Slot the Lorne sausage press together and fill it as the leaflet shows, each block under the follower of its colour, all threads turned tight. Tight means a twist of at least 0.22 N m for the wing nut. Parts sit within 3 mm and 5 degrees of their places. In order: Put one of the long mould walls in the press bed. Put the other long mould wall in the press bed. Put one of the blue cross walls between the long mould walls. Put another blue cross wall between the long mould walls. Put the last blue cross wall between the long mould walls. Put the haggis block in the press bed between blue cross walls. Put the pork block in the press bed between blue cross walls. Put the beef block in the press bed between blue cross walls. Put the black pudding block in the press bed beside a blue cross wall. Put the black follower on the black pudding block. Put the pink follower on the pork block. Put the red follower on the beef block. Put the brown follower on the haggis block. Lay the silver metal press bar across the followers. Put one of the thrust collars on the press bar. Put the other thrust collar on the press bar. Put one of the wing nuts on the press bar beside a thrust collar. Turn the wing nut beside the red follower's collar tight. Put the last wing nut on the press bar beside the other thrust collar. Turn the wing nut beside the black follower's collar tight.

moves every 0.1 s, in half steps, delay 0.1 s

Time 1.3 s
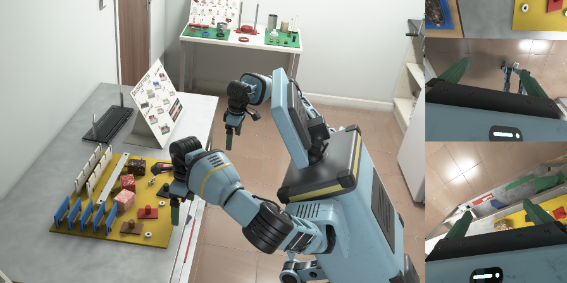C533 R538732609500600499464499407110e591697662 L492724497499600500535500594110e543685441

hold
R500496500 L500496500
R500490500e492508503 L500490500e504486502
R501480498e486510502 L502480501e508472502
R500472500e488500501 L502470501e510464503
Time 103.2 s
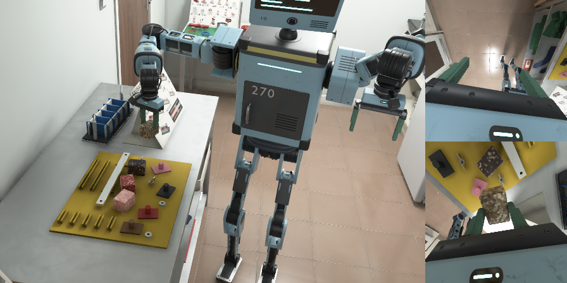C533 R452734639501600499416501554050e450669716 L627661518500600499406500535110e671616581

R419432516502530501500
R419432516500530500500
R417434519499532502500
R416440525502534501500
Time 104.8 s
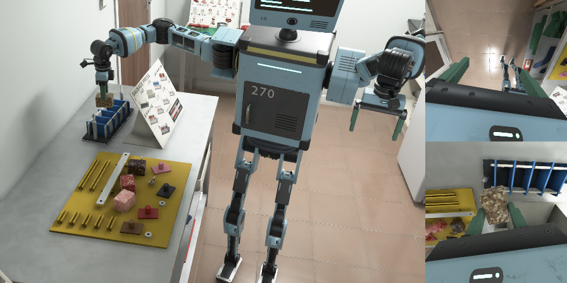C533 R399731687500600500500500600050e460667733 L627661518500600499406500535110e671616581

R483566579502524501500
R484562577502524501500
R489552564502520501500
R491536545499514502500
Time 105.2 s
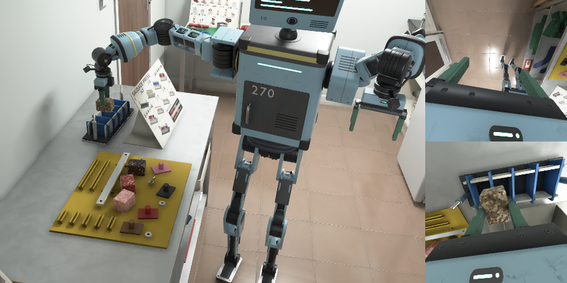C533 R396746704500600500519500598050e462669736 L627662518500600499406500535110e671616581

R496516522
R499502506500502500500
R500498500
hold
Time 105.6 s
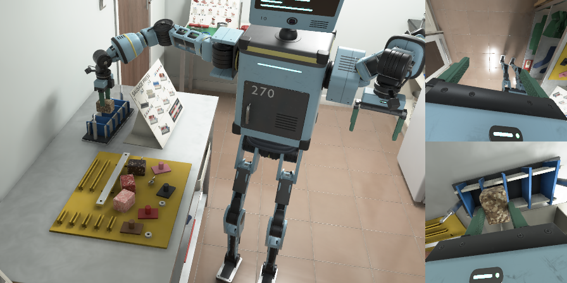C533 R395750708500600500523500597050e462670736 L627661518500600499406500535110e671616581

R500500500
R503510499
R504518500
R504520500497500501500
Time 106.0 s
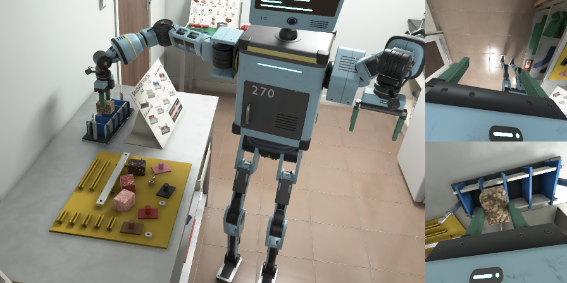C533 R395752708500600500523500597050e462670736 L627661518500600499406500535110e671616581

R502516501
R500516500
R500520500
R500528500e493512492
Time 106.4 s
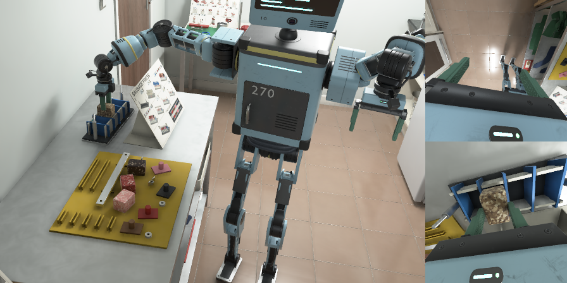C533 R395756708499600499523501597050e462671735 L627661518500600499406500535110e671616581

R500534500e490512488
R500532500e490512488
R500528500e493512492
R501516498
